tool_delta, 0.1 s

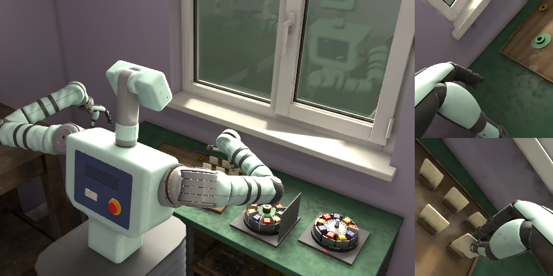R 122 944 1443, 0 100 0, 47 0 88, 0, tips 13 33 104, 20 43 106, 6 44 105. L -430 813 1550, 0 100 0, -58 0 -82, 81, tips 13 10 103, 18 -89 104, 3 -90 105. Base. Camera 1782, 1 49 87, 100 -1 0

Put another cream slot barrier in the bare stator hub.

R496499463500500499501t502515494i498492496m499494497 L500500500 B500500500
